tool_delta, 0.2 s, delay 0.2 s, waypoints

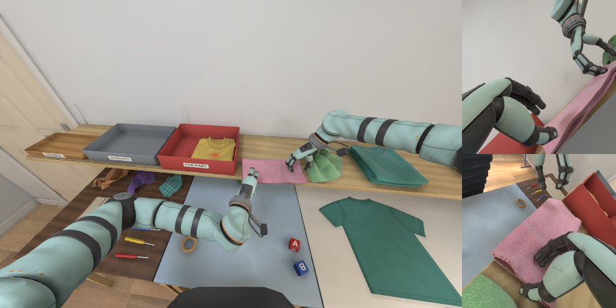R 269 440 424, 17 98 -2, -98 17 6, 38, tips 12 15 104, 17 65 105, 3 65 105. L 78 426 351, 25 61 75, -20 79 -58, 30, tips 12 -18 105, 18 -61 105, 4 -61 105. Base. Head 0 40. Camera 794, 0 65 76, 100 0 0

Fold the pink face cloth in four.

R500498505479499501501t500500500i500500500m500500500 L500500500499501500501t500500500i500500500m500501500 B500500500 E500500
